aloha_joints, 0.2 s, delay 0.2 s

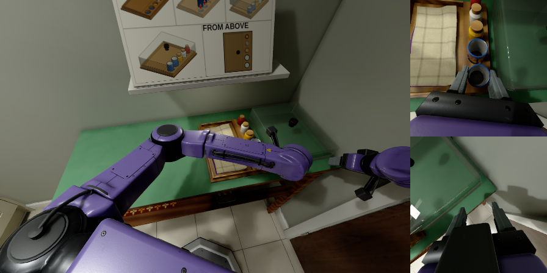R joints 154 17 -10 116 2 -3 -20, 550 -350 90, 54 0 -84, 0 -100 0, 60. L joints 77 0 93 89 -93 -130 -30, 512 -75 67, 58 21 -79, 34 -94 0, 45. Torso joints 670. Base. Head 19 50. Camera 123 25 582, 61 21 -77, 33 -95 0
[1.339, -0.006, 1.627, 1.546, -1.631, -2.265, -0.532, 0.48, 2.682, 0.291, -0.171, 2.031, 0.034, -0.058, -0.342, 0.64, 0.670, 0.000, 0.000, 0.000, 0.331, 0.874]

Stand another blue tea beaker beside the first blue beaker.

[1.318, -0.004, 1.634, 1.549, -1.650, -2.270, -0.534, 0.39, 2.680, 0.291, -0.170, 2.030, 0.034, -0.057, -0.342, 0.64, 0.671, 0.000, 0.000, 0.000, 0.330, 0.874]
